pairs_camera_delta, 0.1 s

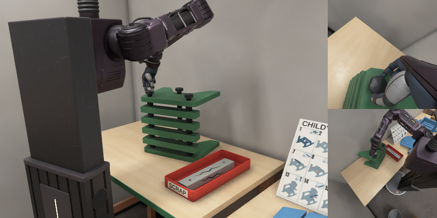R -66 -84 1287, 17 99 4, -49 5 87, 22, tips 11 15 104, 14 62 105, 5 36 54, -8 34 50, -18 34 44. Base. Camera 1290, -4 -97 -26

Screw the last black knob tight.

position x=+0 y=+0 z=-1 rotation rx=-0.1 ry=+0.1 rz=+0.0 grip=+12 thumb thumb_x=+0 thumb_y=-10 thumb_z=+0 index index_x=+0 index_y=+11 index_z=+0 middle middle_x=+0 middle_y=+0 middle_z=+2 ring ring_x=+0 ring_y=+0 ring_z=+1 little little_x=+0 little_y=+0 little_z=+1
